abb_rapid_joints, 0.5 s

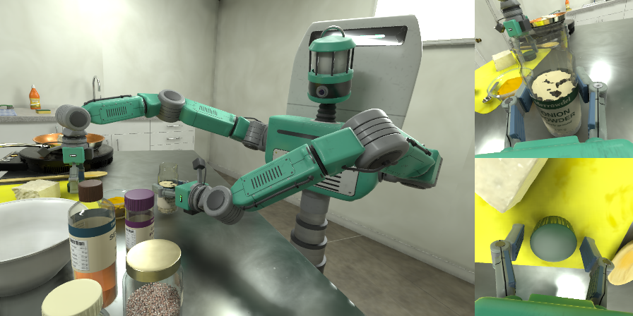R joints 116 45 46 55 -61 -81 -147, 616 -563 17, 0 0 -100, -54 -84 0, 76. L joints 110 -10 46 74 82 -40 37, 510 -260 81, -3 -100 -9, -100 3 0, 52. Torso joints 227. Base. Camera 942 285 356, -78 -56 -26, -60 79 9
T_ROB_R: MoveAbsJ [115.7,45.3,46.0,54.6,-61.1,-80.7,-147.1], vmax, fine, tool0;
T_ROB_R: g_MoveTo 75.7;
T_ROB_L: MoveAbsJ [110.4,-10.1,45.9,74.2,81.8,-40.3,36.9], vmax, fine, tool0;
T_ROB_L: g_MoveTo 52.0;
Set_torso [226.7];
Set_base [0.0,0.0,0.0];

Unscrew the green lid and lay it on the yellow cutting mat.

T_ROB_R: MoveAbsJ [117.4,45.3,48.1,54.0,-62.4,-84.1,-146.9], vmax, fine, tool0;
T_ROB_L: MoveAbsJ [109.5,-10.1,45.8,74.0,81.7,-40.4,36.2], vmax, fine, tool0;
T_ROB_L: g_MoveTo 42.8;
Set_torso [225.9];
Set_base [0.0,-0.2,0.0];
